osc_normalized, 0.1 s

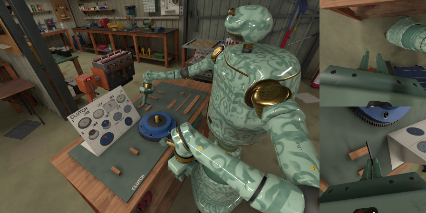R 567 -341 81, 26 35 -90, 55 71 44, 5. L 347 349 208, 1 0 -100, -79 -62 0, 21. Base. Camera 399 642 750, 4 -80 -59, -100 0 -7

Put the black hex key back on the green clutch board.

[0.011, -0.041, -0.034, 0.023, -0.016, 0.025, 1.00, 0.000, 0.000, 0.000, 0.000, 0.000, 0.000, 0.62, 0.000, 0.000, 0.000]
